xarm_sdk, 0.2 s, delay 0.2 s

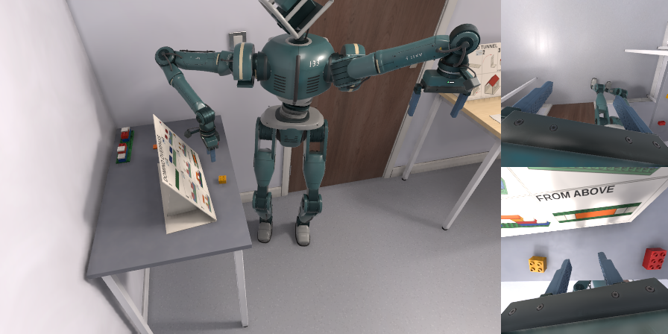R 220 -357 65, -1 -1 -100, -87 -50 1, 49. L 424 391 448, 0 0 -100, 0 -100 0, 110. Base. Camera 1250 -46 947, -74 -10 -67, -11 99 -3
right.set_servo_cartesian([219.7, -357.2, 65.1, 179.4, -0.1, -59.9])
right.set_gripper_position(377)
left.set_servo_cartesian([423.9, 390.9, 448.5, -180.0, 0.0, 0.0])
left.set_gripper_position(850)
base.move(0.0, 0.0, 0.0)

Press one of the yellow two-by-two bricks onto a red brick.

right.set_servo_cartesian([297.4, -301.7, 51.2, 179.8, -0.2, -76.2])
left.set_servo_cartesian([423.7, 391.0, 448.4, -180.0, 0.0, 0.0])
base.move(0.1, 0.0, 0.0)
